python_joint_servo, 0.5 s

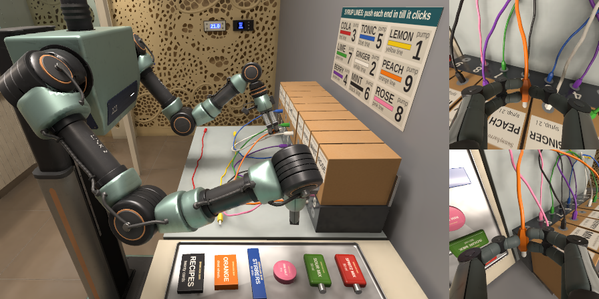R joints 33 18 84 55 -102 -71, 597 -215 162, 17 60 -78, 7 78 62, 8, tips 0 -14 130, 12 11 131, -12 11 131. L joints 29 -4 102 10 -110 -78, 593 167 173, 34 -22 -91, -5 97 -25, 8, tips 0 15 130, 12 -10 132, -12 -10 131. Torso joints 721. Base. Camera 455 -738 592, -5 88 -47, 100 4 -3
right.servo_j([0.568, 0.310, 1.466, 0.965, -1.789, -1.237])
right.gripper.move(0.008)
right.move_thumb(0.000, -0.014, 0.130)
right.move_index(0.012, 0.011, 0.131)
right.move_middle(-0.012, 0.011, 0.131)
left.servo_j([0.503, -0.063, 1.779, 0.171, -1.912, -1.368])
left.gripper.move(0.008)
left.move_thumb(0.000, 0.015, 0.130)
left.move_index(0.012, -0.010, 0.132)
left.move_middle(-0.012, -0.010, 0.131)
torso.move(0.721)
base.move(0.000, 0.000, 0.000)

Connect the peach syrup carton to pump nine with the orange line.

right.servo_j([0.664, 0.194, 0.976, 0.960, -1.657, -1.622])
right.gripper.move(0.000)
right.move_thumb(0.000, 0.005, 0.116)
right.move_index(0.012, -0.006, 0.119)
right.move_middle(-0.012, -0.006, 0.121)
left.servo_j([0.725, -0.202, 1.326, -0.132, -1.950, -1.557])
left.gripper.move(0.000)
left.move_thumb(0.000, -0.005, 0.116)
left.move_index(0.012, 0.007, 0.121)
left.move_middle(-0.012, 0.007, 0.120)
